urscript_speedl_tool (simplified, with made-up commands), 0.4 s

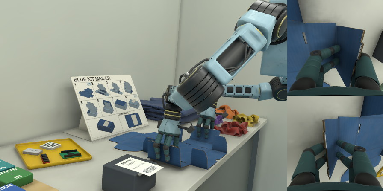R 301 363 1300, -20 93 -31, -51 -36 -78, 11, tips 18 -16 131, 19 10 131, -19 9 131, -19 -17 131. L 100 360 981, -11 98 -17, -53 -21 -82, 0, tips 19 17 128, 19 5 125, -19 5 125, -19 17 129. Base. Camera 392, 1 15 99, 100 -6 0

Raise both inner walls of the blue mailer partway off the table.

right: speedl(in_tool([0.000, -0.001, 0.000, 0.00, 0.00, 0.00]), a=5)
right: rq_move(245)
right: set_thumb([0.000, 0.000, 0.000])
right: set_index([0.000, -0.013, 0.000])
right: set_middle([0.000, 0.001, -0.002])
right: set_ring([0.000, 0.000, 0.000])
left: speedl(in_tool([-0.001, 0.001, 0.006, -0.54, -0.01, 0.00]), a=5)
left: rq_move(255)
left: set_thumb([0.000, 0.000, 0.000])
left: set_index([0.000, 0.000, 0.000])
left: set_middle([0.000, 0.000, 0.000])
left: set_ring([0.000, -0.003, -0.005])
set_base([0.000, 0.000, 0.000])
